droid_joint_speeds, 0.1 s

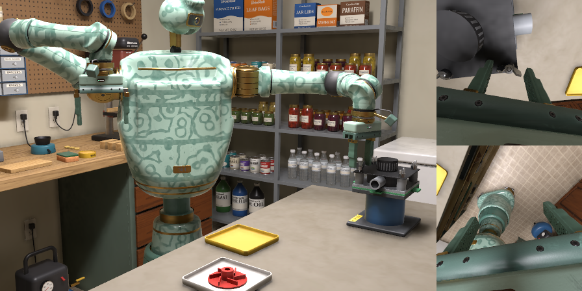R joints 145 54 -123 124 -93 101 -151, 362 -242 332, 0 0 -100, 0 -100 0, 110. L joints 91 77 -87 94 -125 109 2, 432 482 194, -1 -1 -100, 34 -94 1, 54. Torso joints 374. Base. Camera 1692 -227 493, -96 22 -18, 22 98 0

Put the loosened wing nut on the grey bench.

[0.00, 0.00, 0.00, 0.00, 0.00, 0.00, 0.00, 0.00, 0.00, 0.00, 0.00, 0.00, 0.00, 0.00, 0.00, 0.51, 0.000, 0.000, 0.000, 0.00]
